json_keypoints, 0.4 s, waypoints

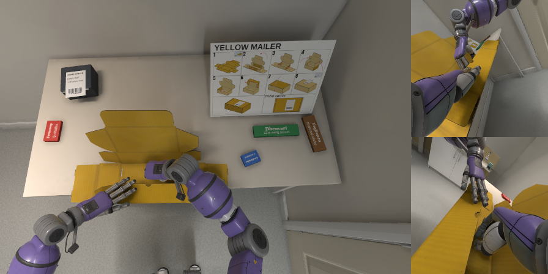R 526 -26 816, 7 0 -100, 20 98 1, 7, tips 15 39 122, 21 58 123, 4 64 124, -12 66 122. L 445 144 794, 18 -16 -97, -50 83 -23, 38, tips 55 -104 74, 28 -149 89, 4 -164 86, -20 -147 94. Base. Camera 362 -173 1721, 32 -4 -95, -8 -100 1
{"right": {"points": [517.2, -26.2, 935.3, 522.9, -39.3, 815.4, 528.2, -12.7, 815.8], "thumb": [15.5, 39.2, 121.6], "index": [20.6, 58.5, 122.9], "middle": [4.1, 64.1, 124.4], "ring": [-12.4, 65.7, 121.9]}, "left": {"points": [423.6, 163.1, 910.7, 430.4, 168.1, 787.5, 459.6, 119.8, 800.8], "thumb": [55.4, -103.8, 74.4], "index": [27.8, -149.1, 89.4], "middle": [3.8, -164.4, 85.6], "ring": [-19.5, -147.3, 93.9]}, "base": [0.0, 0.0, 0.000]}

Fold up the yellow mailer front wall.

{"right": {"points": [517.1, -28.0, 921.9, 519.7, -49.2, 802.2, 527.6, -9.7, 802.1], "thumb": [15.3, 30.0, 124.3], "index": [21.0, 64.5, 125.2], "middle": [3.9, 64.9, 124.8], "ring": [-12.4, 66.4, 121.9]}, "left": {"points": [425.6, 160.0, 898.0, 431.4, 163.3, 776.5, 452.1, 129.2, 783.3], "thumb": [55.4, -103.7, 74.4], "index": [25.1, -137.6, 102.5], "middle": [5.2, -141.7, 114.0], "ring": [-15.0, -142.3, 100.6]}, "base": [0.1, 0.0, 0.000]}
